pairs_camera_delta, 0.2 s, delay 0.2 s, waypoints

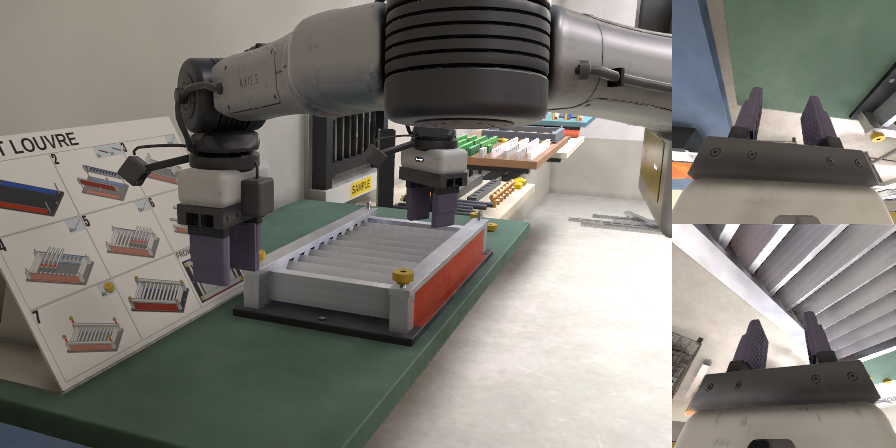R 143 -14 1117, -2 97 22, -57 -19 80, 45. L -113 42 761, -1 97 23, 40 -20 89, 48. Base. Camera 365, 2 -97 -23

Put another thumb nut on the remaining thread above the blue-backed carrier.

R: position x=+33 y=-16 z=+100 rotation rx=+0.0 ry=+2.9 rz=+0.7 | L: position x=+1 y=+1 z=+0 rotation rx=-0.1 ry=+0.0 rz=+0.0 | base forward=+0 left=+0 turn_left=+0.0
